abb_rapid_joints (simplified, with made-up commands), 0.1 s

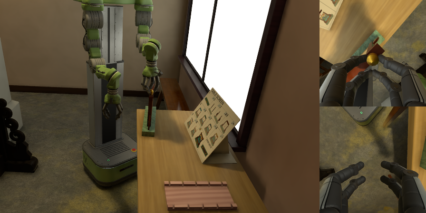R joints 12 -15 50 67 134 129 75, 463 -277 100, 0 0 -100, 68 73 0, 35, tips 18 -25 146, 18 25 147, -18 25 146, -18 -25 146. L joints -31 33 46 30 128 137 -109, 569 -94 270, 1 -1 -100, 4 -100 1, 19, tips 19 17 146, 18 -18 146, -18 -5 145, -18 4 145. Torso joints 764. Base. Camera 1656 -987 842, -67 61 -43, 64 76 8
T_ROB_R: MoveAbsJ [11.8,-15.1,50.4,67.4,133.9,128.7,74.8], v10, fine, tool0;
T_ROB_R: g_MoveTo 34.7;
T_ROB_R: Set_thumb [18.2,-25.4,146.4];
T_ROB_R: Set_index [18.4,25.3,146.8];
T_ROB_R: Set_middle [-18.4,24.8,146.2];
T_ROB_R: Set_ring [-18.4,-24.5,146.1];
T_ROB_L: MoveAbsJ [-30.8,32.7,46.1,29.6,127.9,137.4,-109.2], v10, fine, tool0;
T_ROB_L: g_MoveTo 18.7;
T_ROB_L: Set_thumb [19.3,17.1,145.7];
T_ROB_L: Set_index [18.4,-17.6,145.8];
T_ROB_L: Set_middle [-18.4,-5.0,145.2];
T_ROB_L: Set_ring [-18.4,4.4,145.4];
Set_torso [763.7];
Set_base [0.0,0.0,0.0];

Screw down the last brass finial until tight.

T_ROB_R: g_MoveTo 33.9;
T_ROB_R: Set_thumb [18.2,-25.5,146.4];
T_ROB_R: Set_index [18.4,25.4,146.9];
T_ROB_R: Set_middle [-18.4,24.8,146.1];
T_ROB_R: Set_ring [-18.4,-23.9,146.1];
T_ROB_L: MoveAbsJ [-30.7,32.5,46.6,29.0,128.2,137.1,-112.1], v30, fine, tool0;
T_ROB_L: g_MoveTo 3.9;
T_ROB_L: Set_thumb [18.7,-8.5,133.1];
T_ROB_L: Set_index [17.4,19.3,124.8];
T_ROB_L: Set_middle [-18.4,28.0,121.7];
T_ROB_L: Set_ring [-18.4,-29.0,121.0];
Set_base [0.0,-0.1,0.0];
